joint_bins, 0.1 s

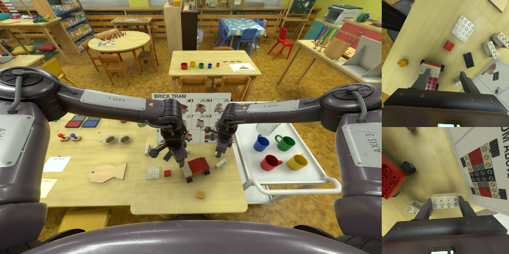R joints 95 30 -126 92 -57 3 -98, 486 -166 36, 0 0 -100, 94 -34 0, 62. L joints 101 22 -113 110 -70 3 119, 400 59 123, -1 1 -100, 84 54 0, 72. Torso joints 704. Base. Head -1 50. Camera 134 -2 670, 64 -1 -77, -1 -100 0

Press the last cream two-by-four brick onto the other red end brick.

135 125 129 139 125 128 119 122 129 137 125 123 128 130 131 168 128 128 128 128 128 128
